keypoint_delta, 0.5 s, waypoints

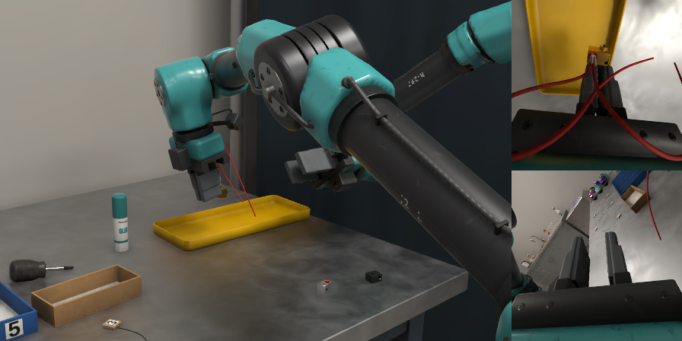R 77 286 1063, -80 -3 -60, -48 64 61, 22. L -77 349 1127, 23 97 6, 61 -10 -79, 5. Camera 437, 0 27 96, 100 -2 0

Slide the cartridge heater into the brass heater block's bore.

R500501500500498500500498500 L500532504484503525489498518
